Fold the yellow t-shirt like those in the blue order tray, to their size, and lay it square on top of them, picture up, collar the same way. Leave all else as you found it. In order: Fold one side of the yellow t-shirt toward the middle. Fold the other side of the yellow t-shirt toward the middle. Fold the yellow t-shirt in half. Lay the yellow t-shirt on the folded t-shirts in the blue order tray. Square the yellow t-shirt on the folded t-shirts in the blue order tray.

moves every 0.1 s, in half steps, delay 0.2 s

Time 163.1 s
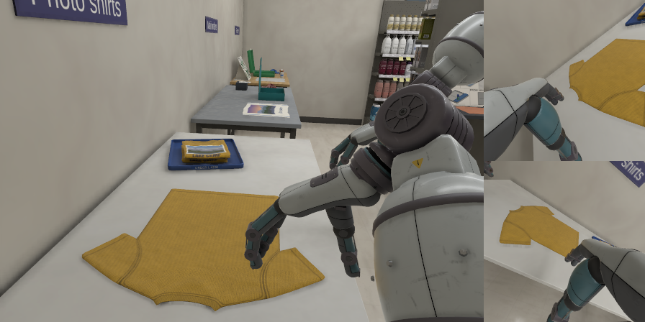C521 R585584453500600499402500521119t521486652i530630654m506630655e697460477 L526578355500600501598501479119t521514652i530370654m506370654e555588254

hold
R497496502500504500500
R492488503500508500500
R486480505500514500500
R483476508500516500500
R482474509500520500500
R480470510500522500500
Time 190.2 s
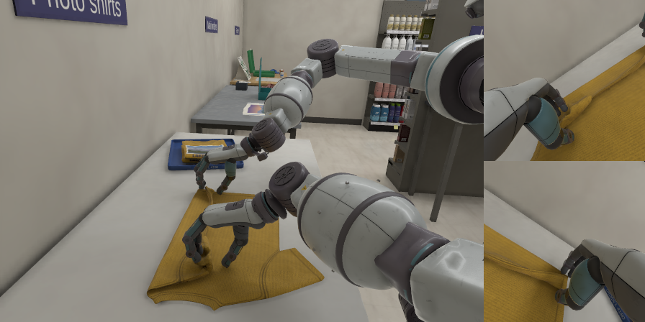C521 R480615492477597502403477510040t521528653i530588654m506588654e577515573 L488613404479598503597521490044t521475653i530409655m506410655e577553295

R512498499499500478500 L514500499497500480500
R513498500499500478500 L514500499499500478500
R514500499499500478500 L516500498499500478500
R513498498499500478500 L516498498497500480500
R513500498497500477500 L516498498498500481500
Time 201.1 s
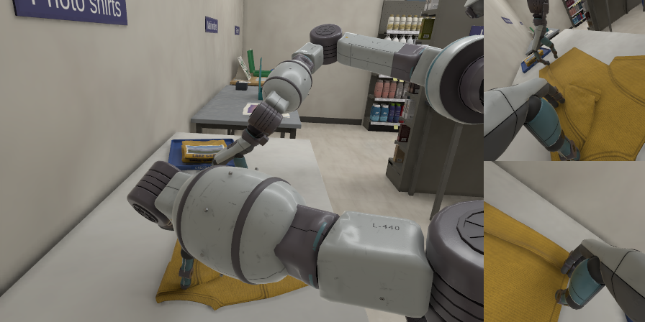C521 R494615491507600499401507510039t521529653i530588654m506588654e578503571 L476616402499600500489500401105t521505654i530379655m506380655e560551312

hold
hold
hold
L500502500
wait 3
L500502500
hold
Lm500499500
hold
hold
L496500501500502500500
L490500500
L487500500499504498500m500499499
L487500500499504498500
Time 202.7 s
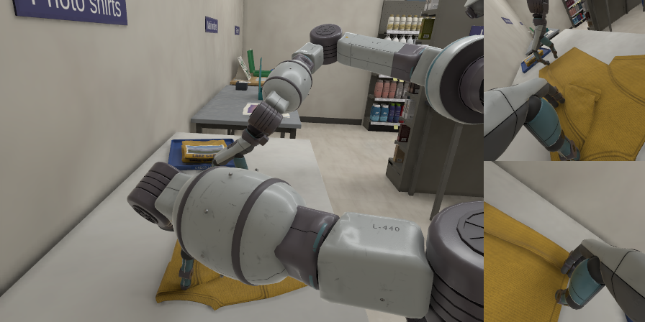C521 R494615491507600499401507510039t521529653i530588654m506588654e578503571 L476616402499600501488500401105t521505654i530379655m506379655e560551313

L486500501500504500500
L487502500500504500500
L487502500500504500500
L487500500500504500500m500500501
L487500500500504500500m500501501
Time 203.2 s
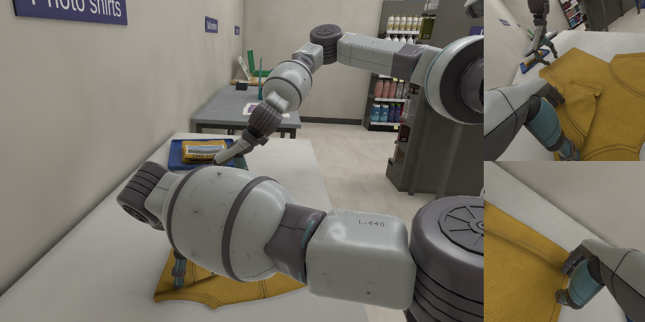C521 R494615491507600499401507510039t521529653i530588654m506588654e578503571 L472616402500600501485501401105t521505654i530379655m506378654e557551317

L490500500498504501500
L493500500
Lt500499500i499502500
L500502500500500500500t501495501i499504501m500502500
L500502500
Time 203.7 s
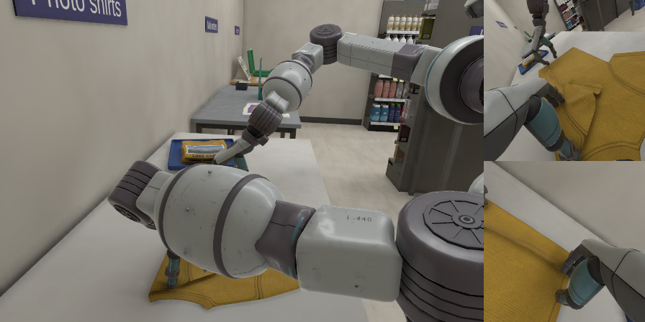C521 R494615491507600499401507510039t521529653i530588654m506588654e578503571 L470616402500600500482500402104t521504654i530380655m506379655e556551319

hold
Lt500499500
hold
R501498502 Lt500501500
R508484504 Li500500499
R519468508501500502500 Lt500502500
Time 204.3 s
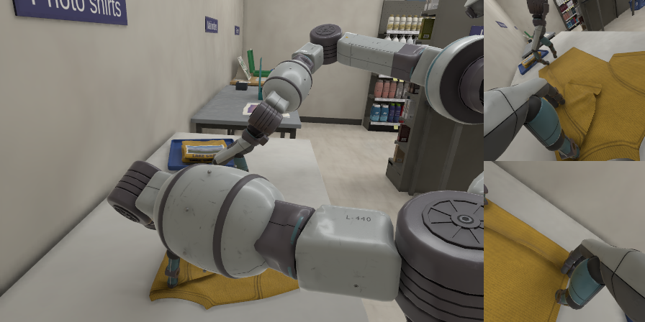C521 R494615491507600499401507510039t521529653i530588654m506588654e578503571 L470616402500600500482500402099t522501654i529383656m506380655e556552319

R527458512500498503500 Lt500501500
R531458517500498503500 Li500499500
R533462520e540488533 Lt500501499
R535462523500498500500 Li500499500
R539464525 Lm500499500
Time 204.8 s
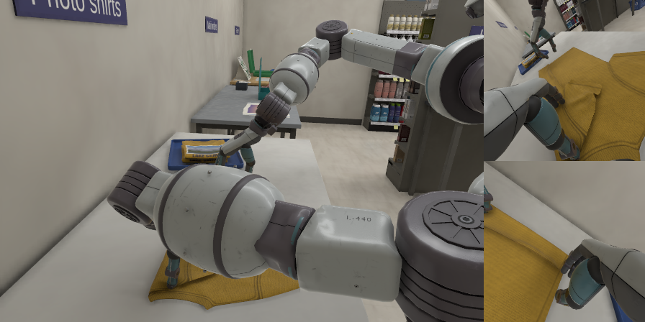C521 R501605495505600499401505509039t521529653i530588654m506588654e585499577 L470616402500600500482500402101t521502654i529382655m506380655e556552319

R542460528500496500500 Lm500501500
R547462532
R551462537500498500500
R553464540500498500500
R557464545
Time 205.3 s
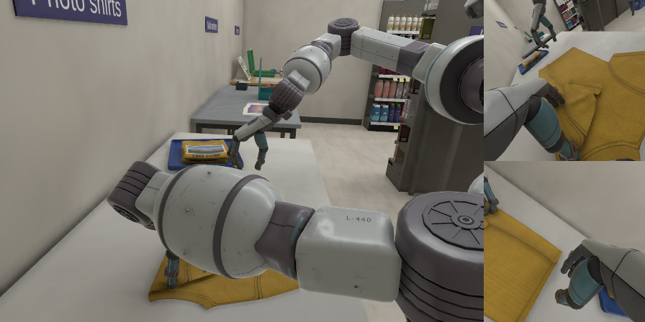C521 R511596502504600499400504507039t521529653i530588654m506588654e600496587 L470616402500600500482500402102t521503653i529382655m506380654e556552319

R561464547500496500500
R563464550
R566466553502496499500e602528548
R571466557
R574468561502496499500
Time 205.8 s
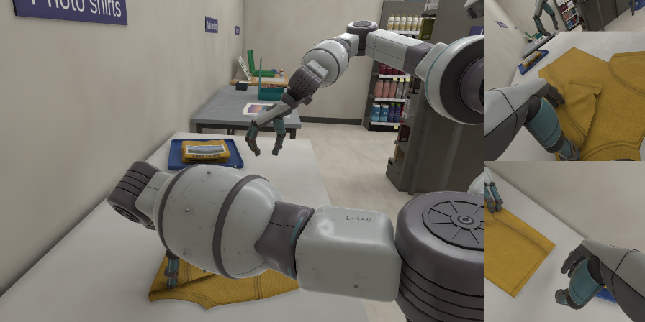C521 R527587513503600500400503504039t521529653i530588654m506588654e623499599 L470616402500600500482500402102t521503653i529382655m506380654e556552319

R572470558
R547482539499498498500
R519492515
hold
hold
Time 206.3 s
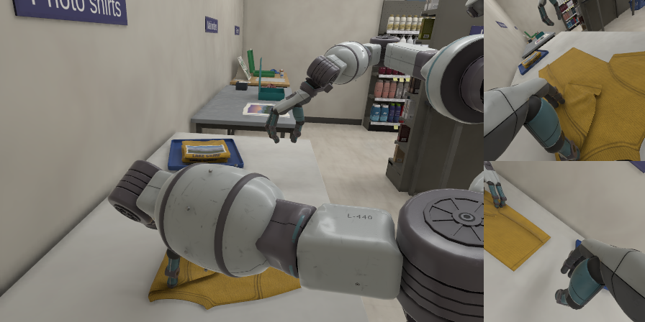C521 R541581525503600499400503502039t521529653i530588654m506588654e646509606 L470616402500600500482500402101t521503653i529382655m506381655e556551319

hold
hold
hold
R500500503
hold
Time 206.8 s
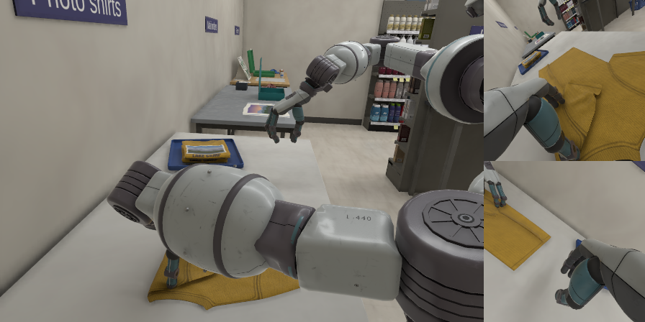C521 R540581525504600500400504502039t521529653i530588654m506588654e646509606 L470616402500600500482500402101t521503653i529381655m506381654e556551319

hold
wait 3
R500500503
R501500504500502500500
R502500509
R502500509498504501500
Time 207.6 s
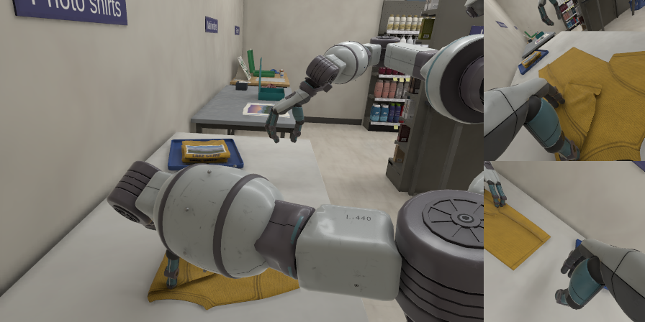C521 R540581525504600500400504503039t521529653i530588654m506588654e646509606 L470616402500600500482500402101t521503653i529381655m506381654e556551319

R500500513498504501500
R501502514498506501500
R501502517499506498500
R503502518497506500500
R502502519497506500500e520502503
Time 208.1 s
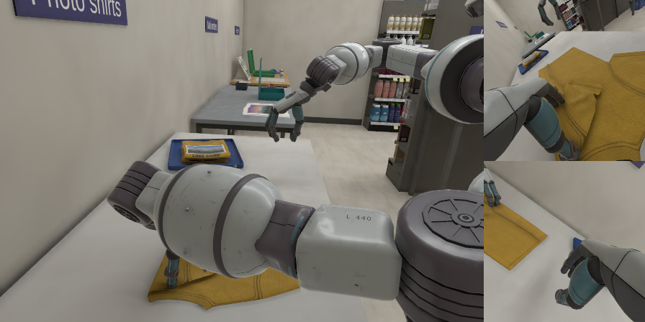C521 R541581528503600498400503506039t521529653i530588654m506588654e649511607 L470616402500600500482500402101t521503653i529381655m506381654e556551319

R503504520498508501500
R501502522498508501500
R503504523496508501500
R502504526496508501500
R504506525496510501500e526514501
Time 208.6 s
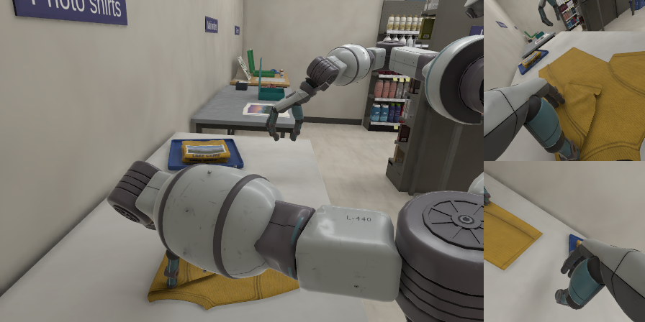C521 R541582534502600495401503513039t521529653i530588654m506588654e655514608 L470616402500600500482500402101t521503653i529381655m506381654e556552319

R503506523494510499500e521512501
R503506523493510500500e523520500
R503510523493510500500
R504512522493510500500
R503514520493510500500
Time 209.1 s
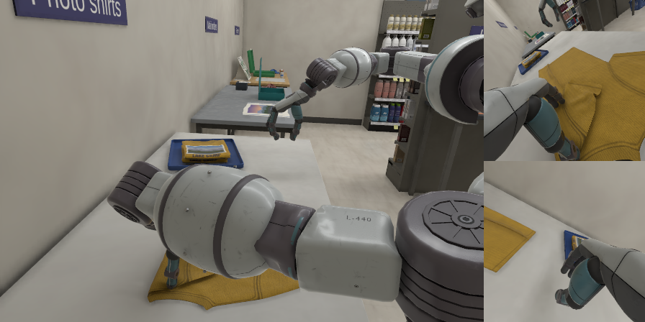C521 R542583539501599490402503521039t521529653i530588654m506588654e661519608 L470616402500600500482500402101t521503653i529381655m506381654e556551319

R503514518493510500500
R502514516491510502500e522536499
R501516514490510500500e522544499 Le500504500
R498518511488510501500e518548497
R496518505488510501500e515550496
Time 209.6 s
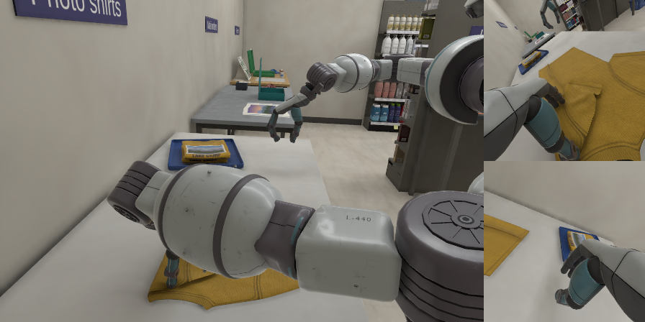C521 R543587543500598483404505529039t521529653i530588654m506588654e666527608 L470616402500600500482500402101t521503653i529381655m506381654e556552319

R497530502487510500500e515558496
R496524498487508500500e508552494
R495524494486508501500e507552492
R492522489486508501500e504556492
R488524484486506501500e497558490
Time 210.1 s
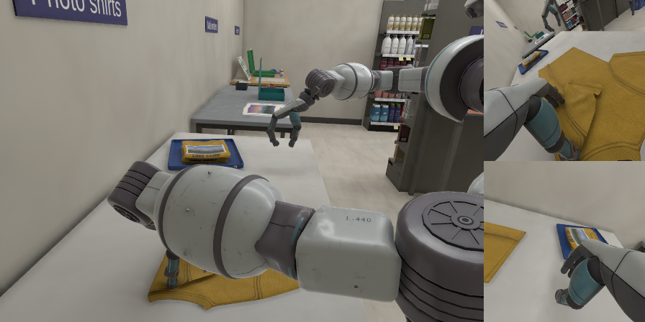C521 R541593543497596471407508536039t521529653i530588654m506588654e669540607 L470616402500600500482500402101t521503653i529381655m506381654e556552319

R486522478486504501500e490558487
R484522472486504501500e488558487
R482522466486504501500e481560485
R478522459486502501500
R476520453484500502500
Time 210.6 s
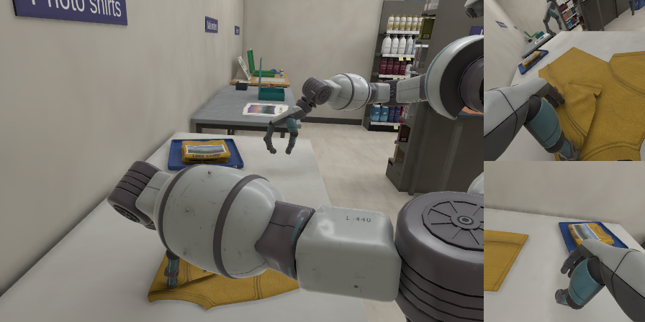C521 R537598536496591459408513538039t521529653i530588654m506588654e666554604 L470616402500600500482500402101t521503653i529381655m506381654e556552319

R474518447484498502500e468556481
R472516441484498502500e463552481 Le497494500
R470512435486498501500e456550478
R468510429486496501500e451550475
R467506424486494501500e445546474
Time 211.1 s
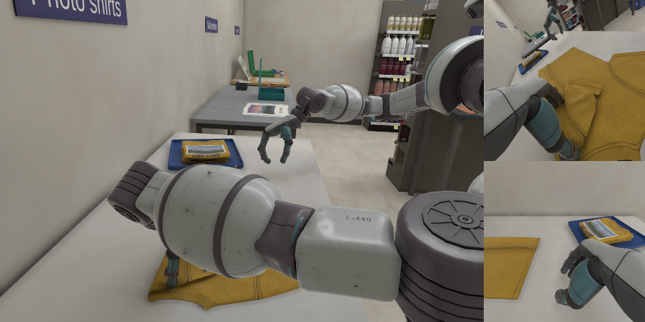C521 R531601521496585447408517535039t521529653i530588654m506588654e658568599 L470616402500600500482500402101t521503653i529381655m506381654e555551319

R468506419486492501500e442544474
R467500414487492500500e437540473
R469496410488492501500e433534471
R470492407488490501500e430528471
R472492403491488502500e427524467
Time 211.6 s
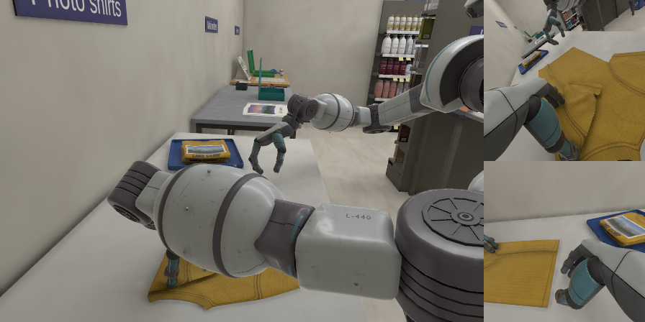C521 R523602501499579439406520527039t521529653i530588654m506588654e642579592 L470616402500600500482500402101t521503653i529381655m506381654e555551319

R472488401491488502500e423520465
R474484399493488500500e421514465
R478482399494486502500e419508466
R480478397497486502500e418502465
R484480397497486502500e418496462
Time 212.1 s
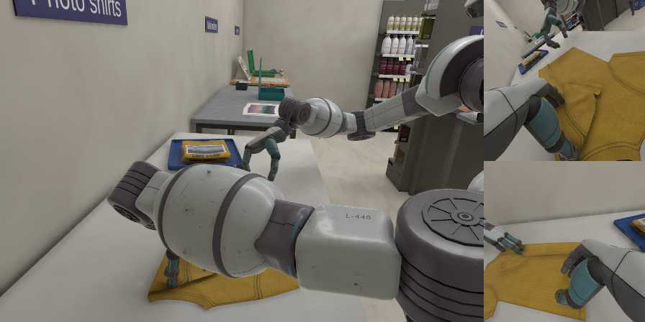C521 R517598476506575434403521515039t521529653i530588654m506588654e622583584 L470616402500600500482500402101t521503653i529381655m506381654e555551319

R487478397498486501500e417490460
R491478399500484503500e418484462
R495476401502484503500e418480459
R499476403502484503500e421474459
R500476404502484503500e423468458
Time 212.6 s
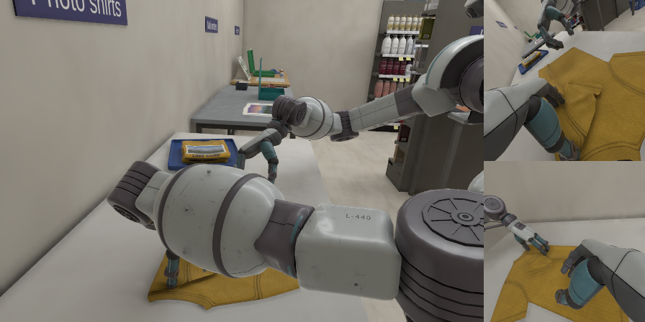C521 R514593448514575436402519501039t521529653i530588654m506588654e601581574 L470616402500600500482500402101t521503653i529381655m506381654e555551319

R504480409505484504500e423464458
R505480414508486504500e424460457
R507482417508486504500e429456456
R509484420509486506500e433450458
R511488426509486506500e437446460
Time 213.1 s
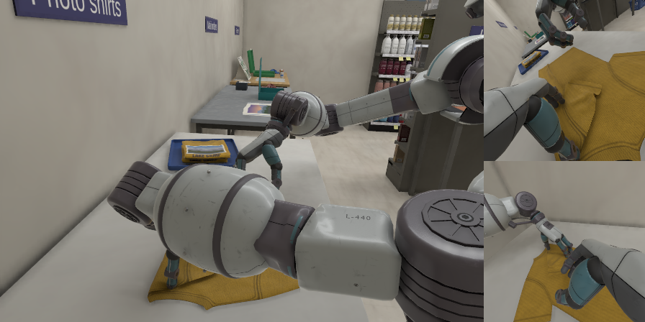C521 R516588426520579442402516489039t521529653i530588654m506588654e582571563 L470616402500600500482500402101t521503653i529381655m506381654e555551319

R512490433512488506500e440446458
R510490437512488506500e443444458
R511492442513488508500e447442457
R512494446513488508500e451440459
R512496453513490508500e456438458
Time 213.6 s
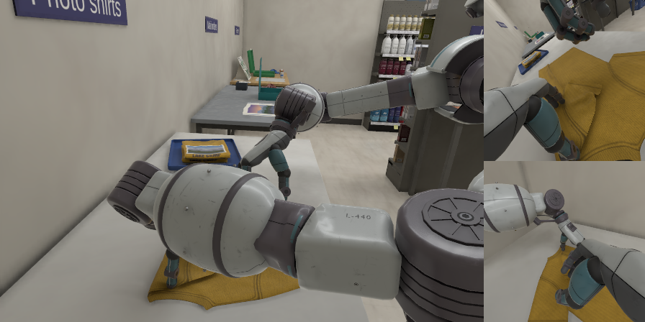C521 R518586411521585452403513480039t521529653i530588654m506588654e567558552 L470616402500600500482500402101t521503653i529381655m506381654e555551319

R510500457515492506500e458438459
R508500464515492506500e463438461
R507500467516492508500e465438461
R507504472516492508500e471440465
R503502475514494509500e474438462
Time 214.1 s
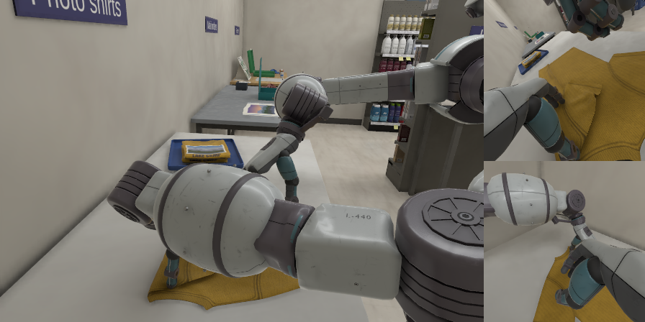C521 R521586401519592465404510474039t521529653i530588654m506588654e557542542 L470616402500600500482500402101t521503653i529381655m506381654e555551319

R501504479513494508500e478440464
R501504484513494508500e481444469
R500504487513494508500e483444468
R498504491514496509500e485446467
R497504492513498508500e487448467
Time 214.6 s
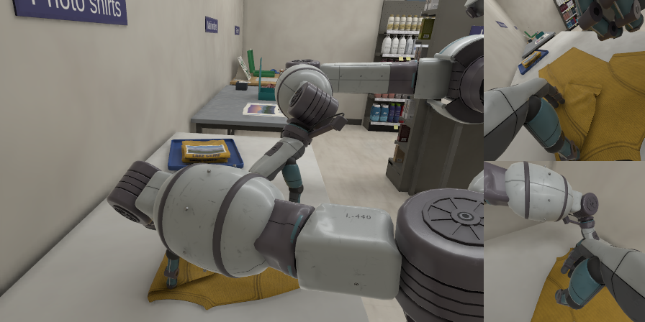C521 R521588397514596477405507470039t521529653i530588654m506588654e551528533 L470616402500600500482500402101t521503653i529381655m506381654e555551319

R496504495513498508500e490452470
R495502496512498506500e491452472
R496504498512498506500e492460473
R494502499510498507500e495460476
R494502499510498507500e496464478
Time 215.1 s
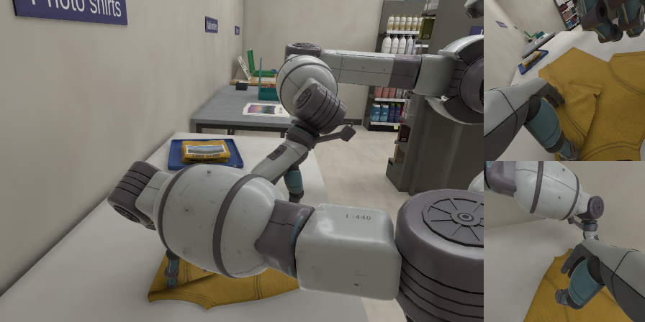C521 R520589396509599488405504469039t521529653i530588654m506588654e548516526 L470616402500600500482500402101t521503653i529381655m506381654e555551319

R494502502509498506500e497464477
R494502502508498504500
R494500502506500505500e499470486
R492502503506500505500e499474486
R494500502505500504500e500476490
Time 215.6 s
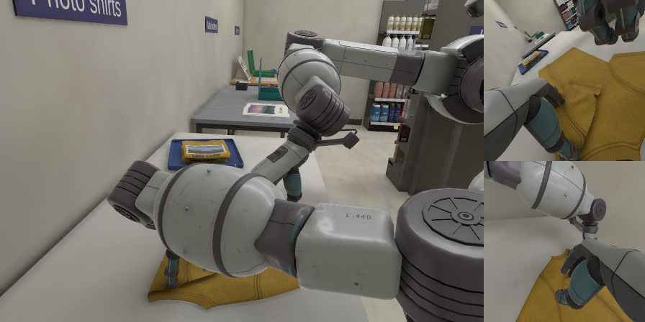C521 R518589397503600496405502468039t521529653i530588654m506588654e548508521 L470616402500600500482500402101t521503653i529381655m506381654e555551319

R497500502504500502500e500486490
R497500502504500502500e500488493
Re500490490
hold
hold
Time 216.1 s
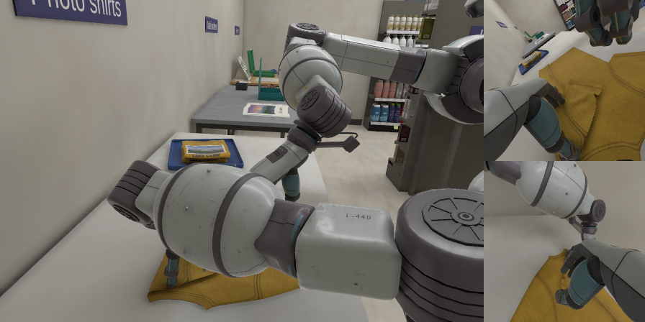C521 R517590398501600500405501467039t521529653i530588654m506588654e548504519 L470616402500600500482500402101t521503653i529381655m506381654e555551319

hold
hold
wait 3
R497500500
hold
hold
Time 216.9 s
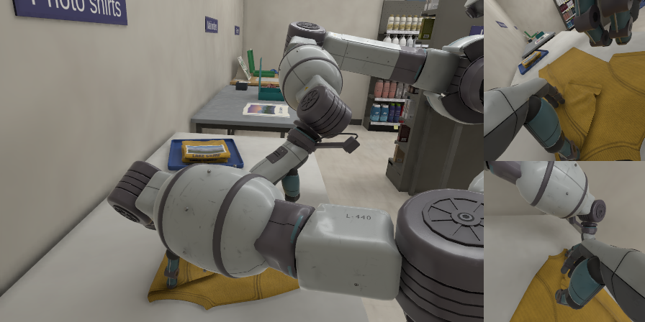C521 R517589398501600500405501467039t521529653i530588654m506588654e548503519 L470616402500600500482500402101t521503653i529381655m506381654e555551319

hold
R500516500501500502500
R499532498
R499550498
R497556500e494532492
R498562501e495532496
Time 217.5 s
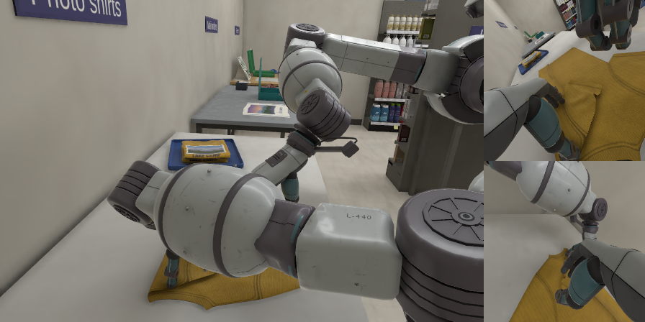C521 R516595397501600500405501467039t521529653i530588654m506588654e547507518 L470616402500600500482500402101t521503653i529381655m506381654e555551319

R498562501e494536489
R500564500e495540496
R499560498e495540494
R497552500e497534492
R498540501
